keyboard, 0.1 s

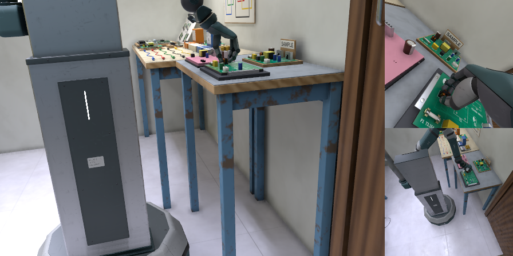R 112 154 1248, 0 100 3, 99 -1 16, 13, tips 14 31 124, 25 58 125, 7 60 124. Base. Camera 993, -2 31 95, 100 6 0

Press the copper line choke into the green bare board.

> d1 r4 z6
